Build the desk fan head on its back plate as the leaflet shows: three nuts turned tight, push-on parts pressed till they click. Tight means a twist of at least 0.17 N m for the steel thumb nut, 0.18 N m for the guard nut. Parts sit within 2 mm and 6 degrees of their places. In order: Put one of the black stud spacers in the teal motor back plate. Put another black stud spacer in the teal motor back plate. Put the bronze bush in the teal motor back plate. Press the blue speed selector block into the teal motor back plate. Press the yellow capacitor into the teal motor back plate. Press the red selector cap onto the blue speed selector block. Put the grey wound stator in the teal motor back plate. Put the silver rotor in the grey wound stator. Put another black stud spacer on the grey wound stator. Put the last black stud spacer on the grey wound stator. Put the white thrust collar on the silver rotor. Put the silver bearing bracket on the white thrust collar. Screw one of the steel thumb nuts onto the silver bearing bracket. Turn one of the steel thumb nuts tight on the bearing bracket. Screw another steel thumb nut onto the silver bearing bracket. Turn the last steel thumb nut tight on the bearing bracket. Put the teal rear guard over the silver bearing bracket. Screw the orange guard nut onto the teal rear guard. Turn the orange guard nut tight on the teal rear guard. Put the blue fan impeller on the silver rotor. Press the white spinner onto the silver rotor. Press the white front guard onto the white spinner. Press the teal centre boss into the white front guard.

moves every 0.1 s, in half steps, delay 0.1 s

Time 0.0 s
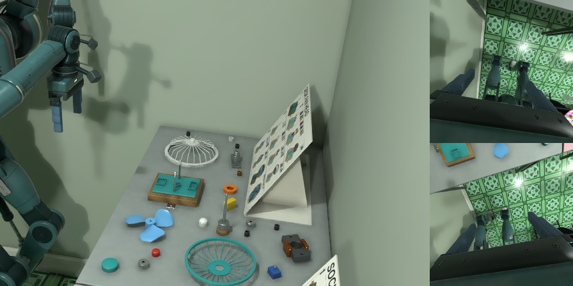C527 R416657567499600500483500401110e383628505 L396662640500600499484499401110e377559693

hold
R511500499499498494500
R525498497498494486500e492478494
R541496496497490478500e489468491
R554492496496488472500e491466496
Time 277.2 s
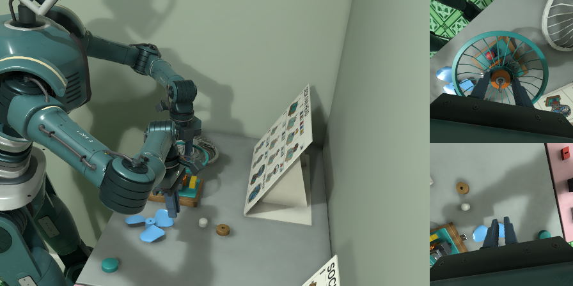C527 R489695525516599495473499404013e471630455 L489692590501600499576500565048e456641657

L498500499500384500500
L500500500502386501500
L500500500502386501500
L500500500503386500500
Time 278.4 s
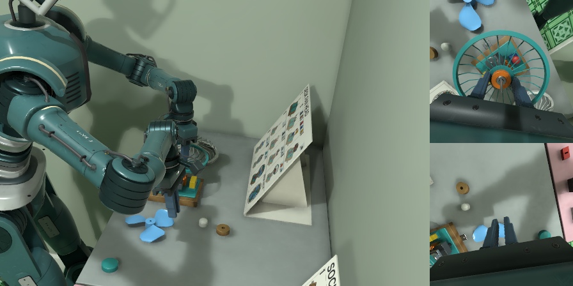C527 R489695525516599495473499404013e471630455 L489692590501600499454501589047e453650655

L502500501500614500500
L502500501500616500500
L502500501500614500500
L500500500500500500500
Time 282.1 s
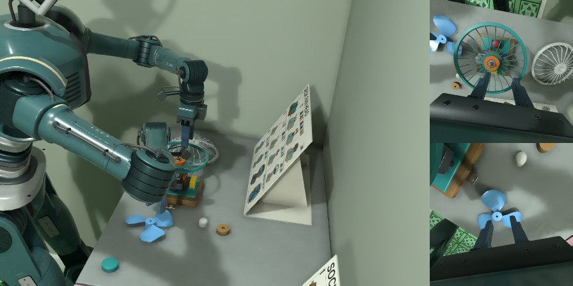C527 R475705544500600500576500435037e480634472 L497679600497600500521500598047e456634661

R494516508499486502500 L563528576501500508500
L563530576502500507500
L563532576502500507500
R498500499 L563532576502500507500
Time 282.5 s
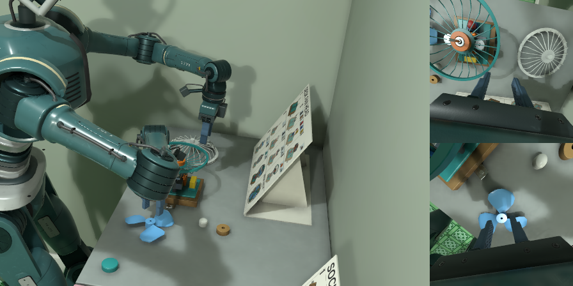C527 R474707545499600499582500442037e481635474 L509684614492600501521501598047e456634661

L561532575504500505500
L558530572504500505500
L547524556502500504500
L535516540500500503500
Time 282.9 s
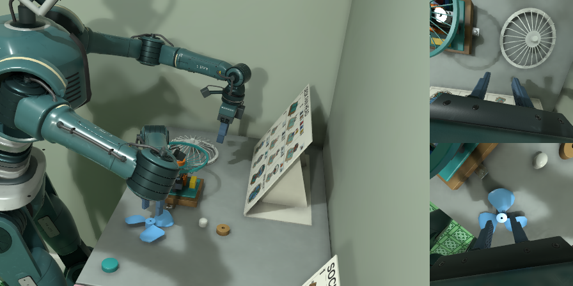C527 R474707545499600499582500442037e481635473 L522690630486599502521500598047e460633656

L519510522502500501500
L507504508
hold
hold
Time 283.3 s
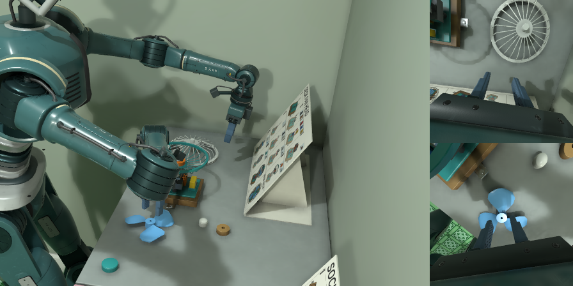C527 R474707545499600499582500442037e481635473 L527693635484599503521501598047e463633651

R502520501
R502540501
R500546500
R501538498
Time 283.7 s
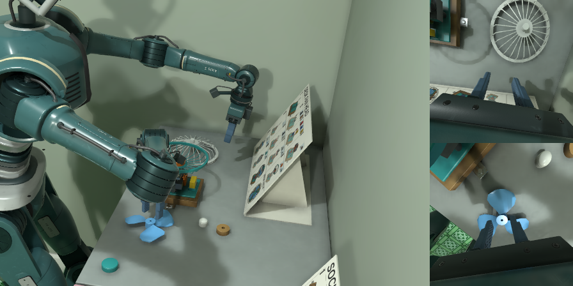C527 R474711545499600499582500442037e480637474 L527693635485599503521500598047e462633651

R501522498
hold
hold
R500500500500500500463
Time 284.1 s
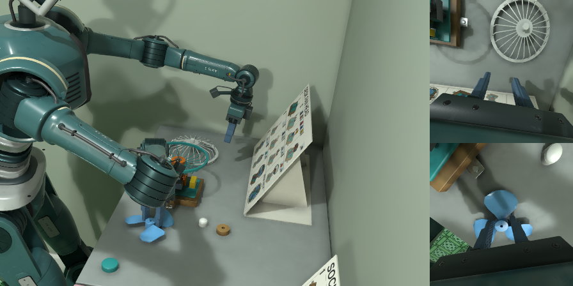C527 R474717545499600499582500442037e480639475 L527693635485599503521500598047e462633651

hold
hold
hold
hold
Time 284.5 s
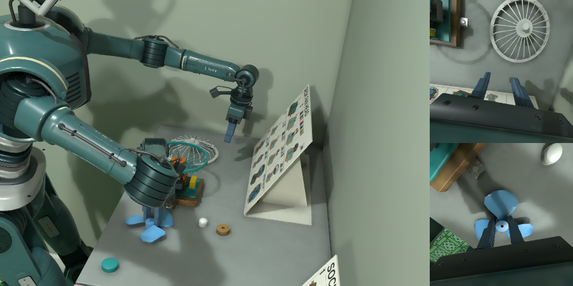C527 R474717545499600499582500442027e480639475 L527693635485599503520500598047e462633651

hold
R500492500
R500480500
R500454500
R500430500
R500412500
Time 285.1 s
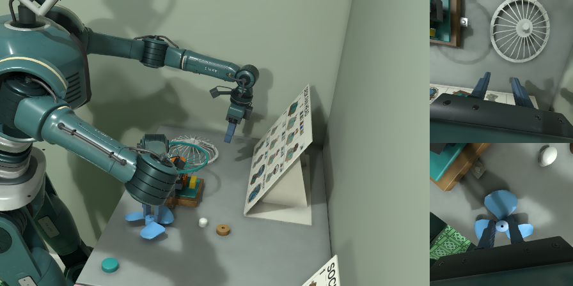C527 R474710545499600500582500442027e481635473 L527693635485599503520500598047e462633651

R500406500
R500404500
R500406503
R505408514500502500500
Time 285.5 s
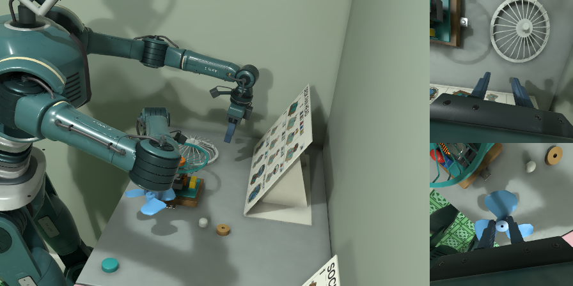C527 R474690545499600500582500442027e482625472 L527693635485599503520500598047e462633651

R509412527
R517434551499504502500
R524460574499506502500e524474577
R527482589500508500500
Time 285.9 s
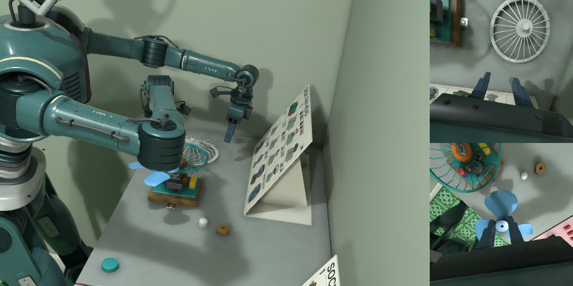C527 R477674553499600499580500440027e486617482 L527693635485599503521500598047e462633651

R529494593501508498500
R529502593501506498500 L500500500
R531506592501506498500
R531508592500508500500
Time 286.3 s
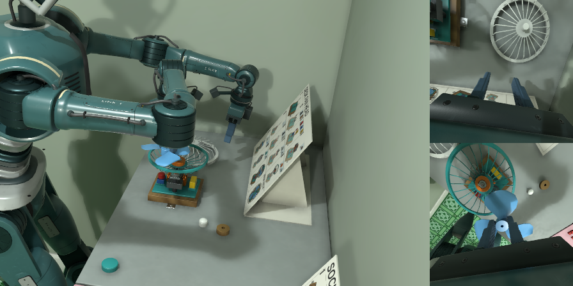C527 R483673572499600499577500436027e489617501 L527693635485599503521500598047e463633651

R529512587500508500500
R522520567501506498500
R516528542
R508520519
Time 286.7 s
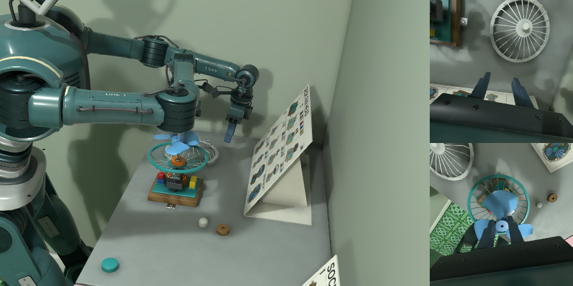C527 R488675588499600498574500433027e488618514 L527693635485599503521500598047e463633651

hold
hold
hold
R500502500
R500506500
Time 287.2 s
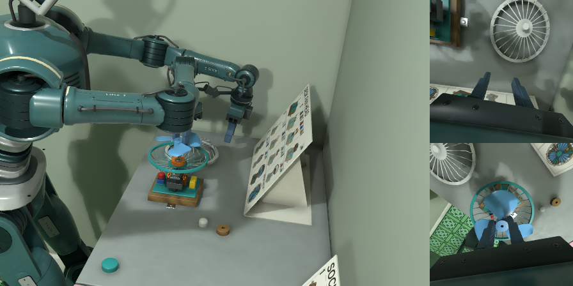C527 R489677590500600499574500433027e487619516 L527693635485599503521500598047e463633651

R500510500
R501512498
R501512498
R500510500
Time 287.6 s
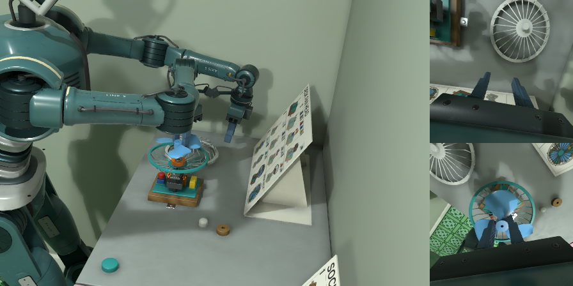C527 R489679590499600499574500433027e487620516 L527693635485599503521500598047e463633651

R500510500
R500512500502500501500
R500512500
R500508500
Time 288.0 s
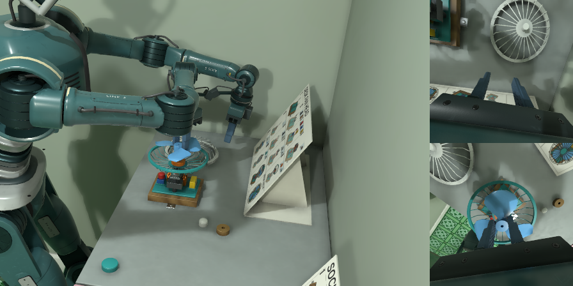C527 R489682590499600500574501433027e487622516 L527693635485599503521500598047e463633651

hold
hold
R500510500
R500520500498500499500
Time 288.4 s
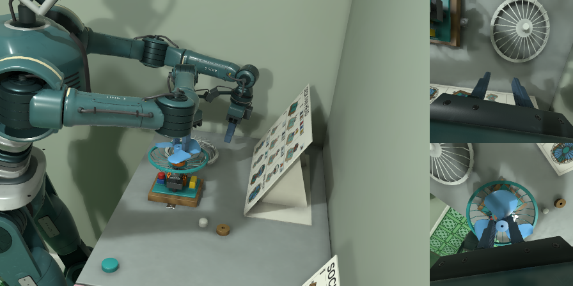C527 R489683590499600500574501433027e487622516 L527693635485599503521500598047e463633651

R500520500
R499514502
R500510500
R500508500
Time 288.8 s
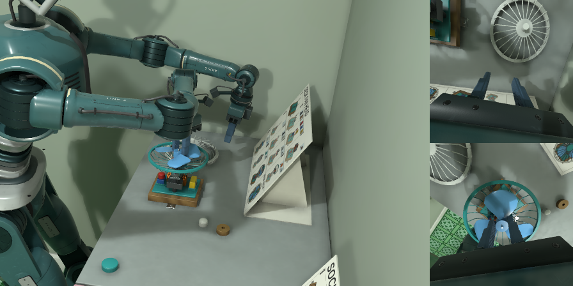C527 R489687590499600499574500433027e487624516 L527693635485599503520500598047e463633651

R500506500
hold
R500500500
hold
R500500500500500500515
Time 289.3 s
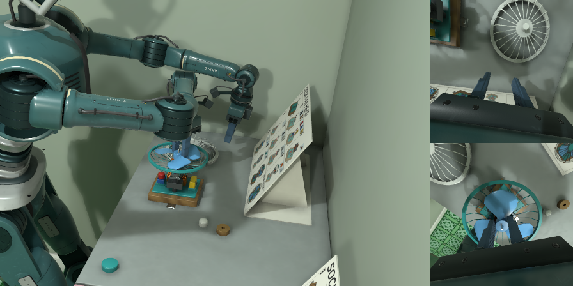C527 R489688590499600499574500433027e487624516 L527693635485599503520500598047e463633651

R500500500500500500508
hold
hold
hold
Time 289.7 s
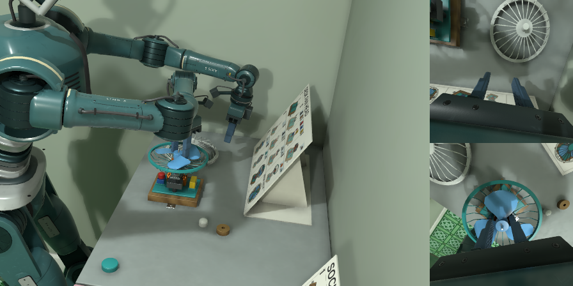C527 R489688590499600499574500433035e487624516 L527693635485599503521500598047e463633651

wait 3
R500498500
R500486500
R502472497
R511458479500504500500
R521454456500508500504
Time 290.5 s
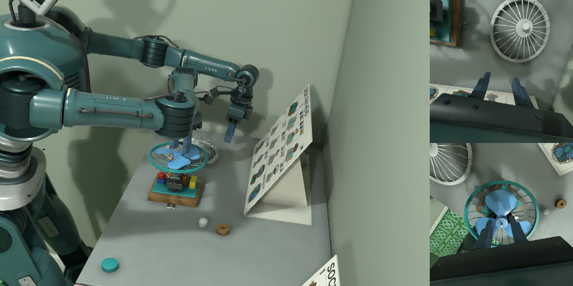C527 R490682588499600499573500432035e488622514 L527693635485599503520500598047e463633651

R536466430500512500500
R545484411500514500500
R550500402499516502500
R550508402500516500500
